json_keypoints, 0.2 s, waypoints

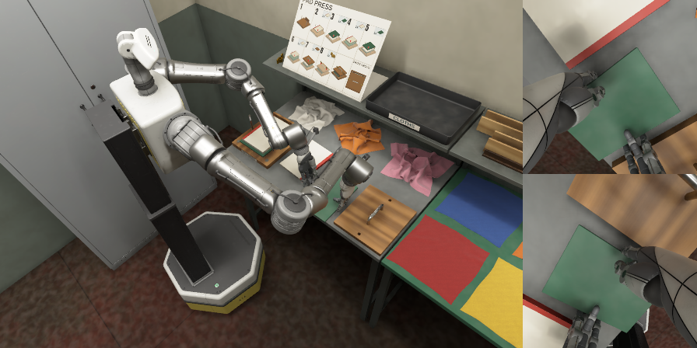R 500 -431 870, -11 88 -46, 0 -46 -89, 21, tips 30 104 101, 29 155 105, 6 128 133, -19 158 103. L 488 -393 869, 13 -88 -46, 9 -45 89, 21, tips 30 -105 101, 28 -156 104, 6 -128 133, -19 -156 106. Base. Camera -132 -1103 2050, 29 58 -76, 81 -57 -14
{"right": {"points": [513.9, -536.4, 924.9, 500.4, -421.2, 887.7, 500.5, -440.2, 851.4], "thumb": [30.3, 104.1, 101.1], "index": [28.9, 154.7, 105.3], "middle": [6.4, 127.8, 132.9], "ring": [-18.8, 158.0, 103.0]}, "left": {"points": [472.8, -288.2, 924.9, 490.3, -402.8, 887.6, 486.6, -384.0, 851.1], "thumb": [30.4, -104.6, 101.1], "index": [28.4, -156.0, 103.9], "middle": [6.2, -128.1, 132.8], "ring": [-18.8, -156.0, 106.3]}, "base": [0.0, 0.0, 0.000]}

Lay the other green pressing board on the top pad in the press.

{"right": {"points": [514.9, -538.1, 918.7, 500.8, -419.7, 894.1, 500.2, -434.8, 855.9], "thumb": [30.2, 103.5, 101.8], "index": [28.8, 154.9, 105.2], "middle": [6.5, 128.5, 132.8], "ring": [-19.3, 156.2, 105.0]}, "left": {"points": [473.1, -284.5, 918.3, 491.0, -402.5, 894.2, 487.7, -388.0, 856.0], "thumb": [30.7, -104.1, 101.1], "index": [28.6, -155.4, 104.8], "middle": [6.3, -128.3, 132.8], "ring": [-18.8, -157.4, 104.7]}}
